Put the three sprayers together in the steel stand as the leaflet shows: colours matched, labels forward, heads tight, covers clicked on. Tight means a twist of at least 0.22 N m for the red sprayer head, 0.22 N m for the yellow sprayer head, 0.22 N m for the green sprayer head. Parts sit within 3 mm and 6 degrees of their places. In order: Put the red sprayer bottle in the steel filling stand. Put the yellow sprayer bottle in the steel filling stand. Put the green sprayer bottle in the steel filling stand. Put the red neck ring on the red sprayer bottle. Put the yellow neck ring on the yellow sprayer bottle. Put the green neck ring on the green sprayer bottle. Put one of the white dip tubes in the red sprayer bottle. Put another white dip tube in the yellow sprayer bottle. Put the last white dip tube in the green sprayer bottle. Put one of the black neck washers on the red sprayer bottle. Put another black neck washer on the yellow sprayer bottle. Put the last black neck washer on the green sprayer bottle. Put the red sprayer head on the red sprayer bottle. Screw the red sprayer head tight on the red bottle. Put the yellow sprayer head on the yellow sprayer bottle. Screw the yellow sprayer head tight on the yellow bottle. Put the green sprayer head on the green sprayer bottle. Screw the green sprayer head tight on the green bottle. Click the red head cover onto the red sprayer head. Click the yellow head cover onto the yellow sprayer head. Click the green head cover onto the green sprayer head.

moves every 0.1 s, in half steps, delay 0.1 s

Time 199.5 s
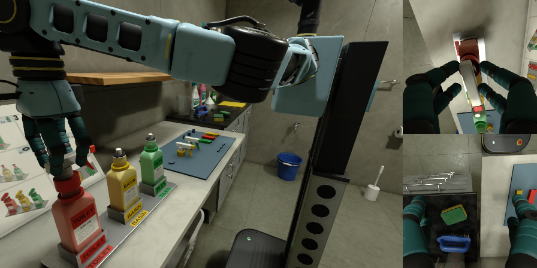C520 R561531538500600500456500410112t519434631i519566631m481566631r481434631e635493548 L441540322500600500423500563025t519520631i519479631m481480631r481521631e517499324

L503500500501646502500
L502500499500646500500i500502500r500499501
L502500499500646500500
L501498502500648500500
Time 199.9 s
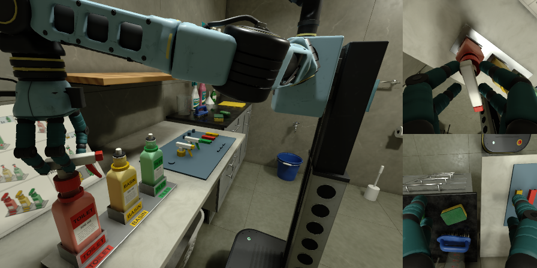C520 R561531538500600500456500410112t519434631i519566631m481566631r481434631e635493548 L442540322500600500493500600024t519520631i519480631m481480631r481521631e517498323

L501498502500622500500r500498500
L503498500500578500500
L503500500500538500500
Lr500497499
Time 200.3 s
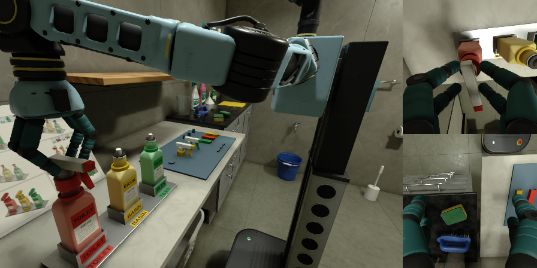C520 R561531538500600500456500410112t519434631i519566631m481566631r481434631e635493548 L441540322500600500553500585024t519520631i519480631m481480631r481521632e517498324

hold
hold
L502476499501486502500r500498499
L502458499501466502500
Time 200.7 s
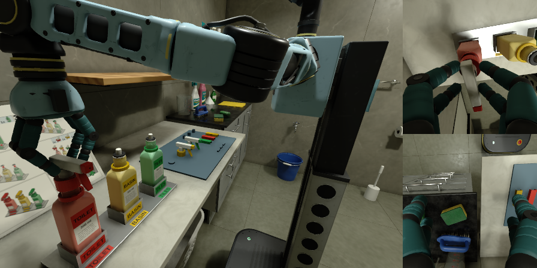C520 R561531538500600500456500410112t519434631i519566631m481566631r481434631e635493548 L441540322500600500556500583024t519520631i519480631m481480631r481520632e517498323

L503458500500430500500r500498499
L503474500500396500500i500500499r500500499
L503488500500372500500i500499500r500501500
L503496500500362500500
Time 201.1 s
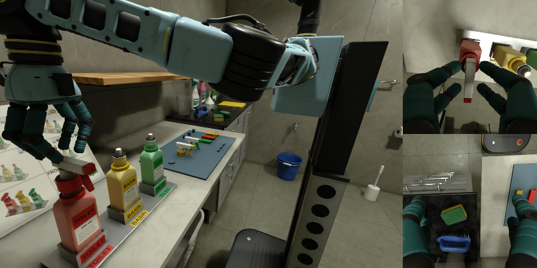C520 R561531538500600500456500410112t519434631i519566631m481566631r481434631e635493548 L441534322500600500518500598023t519520631i519481631m481480631r481519630e516498324

L504498499500360500500
L504498499500358500500
L503498500500358500500
L503498500500356500500
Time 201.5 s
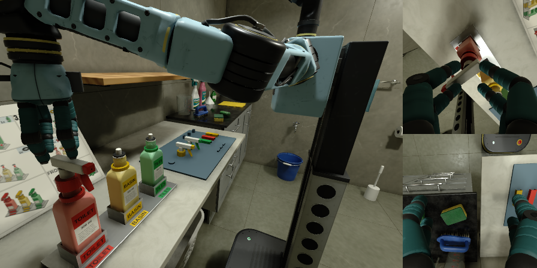C520 R561531538500600500456500410112t519434631i519566631m481566631r481434631e635493548 L441534322500600500443500582024t519520631i519480631m481480631r481519631e516498324

L503500500500356500500
L503500500500356500500
L503498500500358500500e499496498
L503498500500358500500
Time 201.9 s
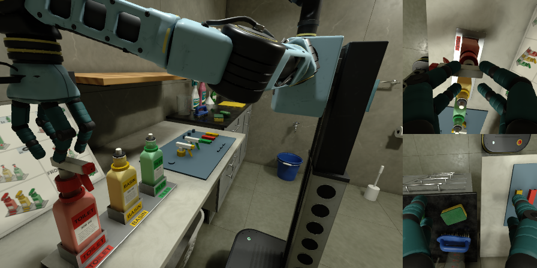C520 R561531538500600500456500410112t519434631i519566631m481566631r481434631e635493548 L441534322500600500401500516024t519520631i519480631m481480631r481520631e516499324

L503498500500358500500
L503498500500356500500
L503498500500356500500
L503502500500366500500
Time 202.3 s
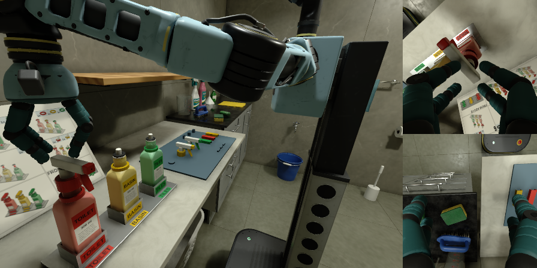C520 R561531538500600500456500410112t519434631i519566631m481566631r481434631e635493548 L441534322500600500420500440024t519520631i519480631m481480631r481520631e516498324

L503522500500408500500
L503540500500464500500
L504538499500534500500
L504522499500590500500
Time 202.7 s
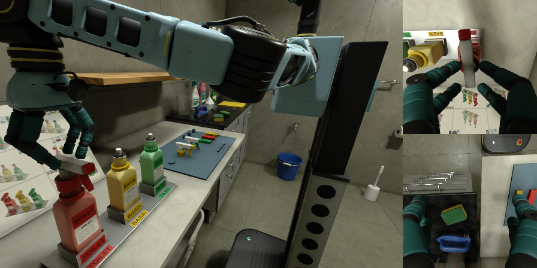C520 R561531538500600500456500410112t519434631i519566631m481566631r481434631e635493548 L441538322500600499455500411024t519520631i519480631m481480631r481520631e516499324

L503506500500624500500
L503502500500640500500
L503500500500644500500
L503500500500646500500i500501500
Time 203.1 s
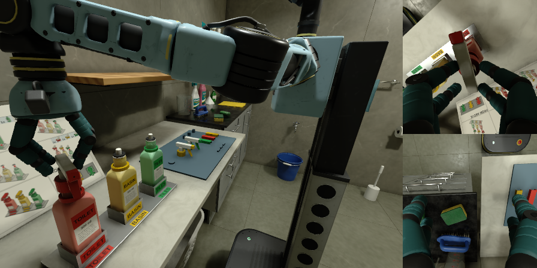C520 R561531538500600500456500410112t519434631i519566631m481566631r481434631e635493548 L441540322500600500410500457025t519520631i519479631m481480631r481520631e517499323

L502500499500646500500
L502500499500646500500
L502500499500646500500
L503500500500646500500i500502499
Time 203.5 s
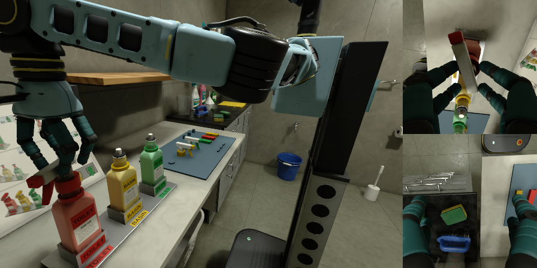C520 R561531538500600500456500410112t519434631i519566631m481566631r481434631e635493548 L441540322500600500407500537025t519520631i519479631m481480631r481520631e517499324

L503500500500648500500
L503500500500648500500i500503499
L502500499500646500500
L502500499500646500500
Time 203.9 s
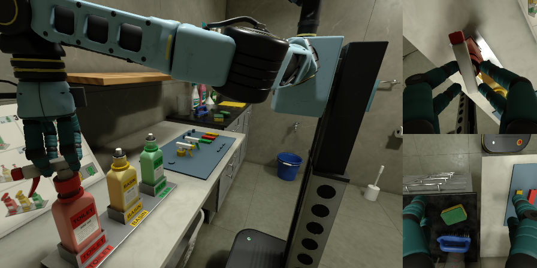C520 R561531538500600500456500410112t519434631i519566631m481566631r481434631e635493548 L442540322500600500464501593025t519520631i519479631m481480631r481521631e517499323

L503500500500646500500i500502500
L503500500500640500500i500502500
L503498500500600500500r500498500
L502498499500556500500
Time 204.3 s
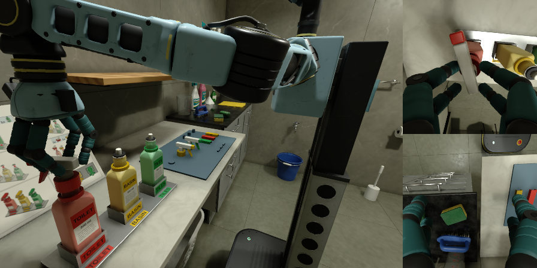C520 R561531538500600500456500410112t519434631i519566631m481566631r481434631e635493548 L441540322500600499542501591024t519520631i519480631m481480631r481521631e517499323

hold
Lr500498500
hold
hold
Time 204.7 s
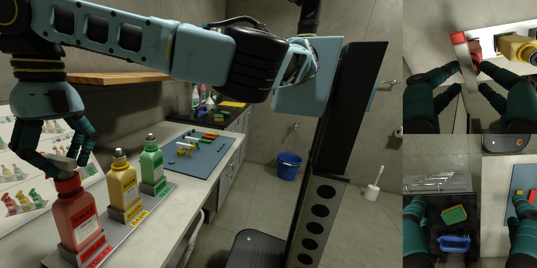C520 R561531538500600500456500410112t519434631i519566631m481566631r481434631e635493548 L441540322500600499555500583024t519520631i519480631m481480631r481521631e517499323

L503478500501486502500
L503458500501468502500
L503458500501432502500r500498499
L504474502500396500500i500501500
L504488502500370500500i500499500r500501500
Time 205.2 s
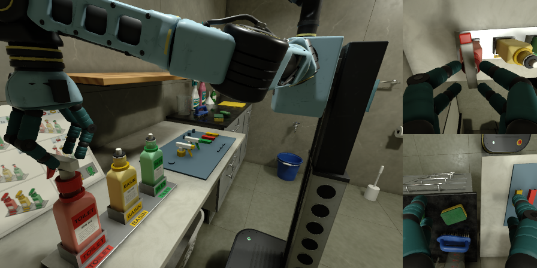C520 R561531538500600500456500410112t519434631i519566631m481566631r481434631e635493548 L441536322499600500542500591023t519520631i519481631m481480631r481519631e516498324

L503496500500360500500r500501500
L503498500500356500500
L503500500500356500500
L503498500500354500500
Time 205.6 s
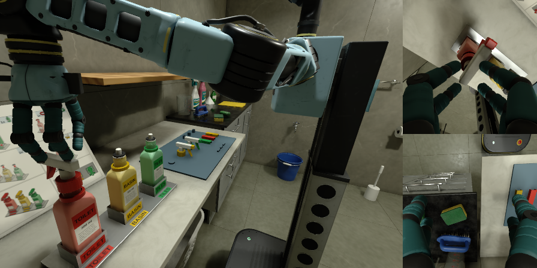C520 R561531538500600500456500410112t519434631i519566631m481566631r481434631e635493548 L441534322500600500469500595024t519520631i519480631m481480631r481520631e516498324

L503498500500354500500
L503498500500354500500
L503500500500356500500
L503500500500356500500
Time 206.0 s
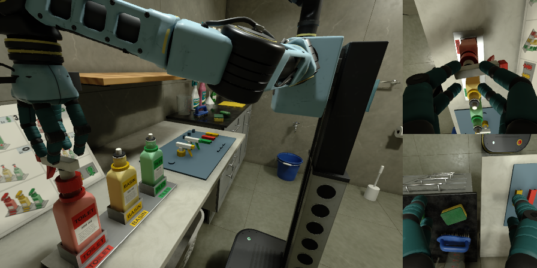C520 R561531538500600500456500410112t519434631i519566631m481566631r481434631e635493548 L441534322500600500409500542024t519520631i519480631m481480631r481520631e515499325

L503498500500354500500
L503498500500354500500e502496499
L503498500501354502500
L503498500500356500500
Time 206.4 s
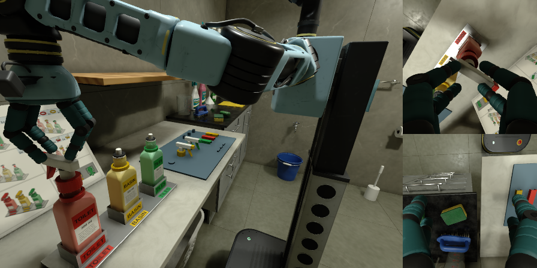C520 R561531538500600500456500410112t519434631i519566631m481566631r481434631e635493548 L441534322500600500407500463024t519520631i519480631m481480631r481520631e515499325

L504502499500362500500
L504520499500400500500
L503540500500444500500
L503536500
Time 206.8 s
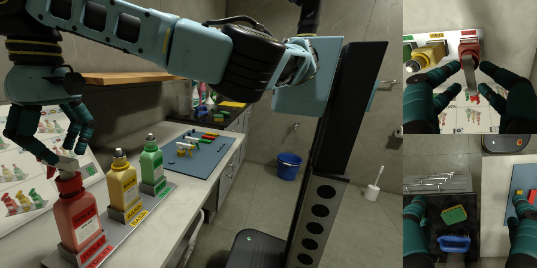C520 R561531538500600500456500410112t519434631i519566631m481566631r481434631e635493548 L441535322500600500457500409024t519520631i519480631m481480631r481520631e516498324

L503522500
L503508500
hold
hold
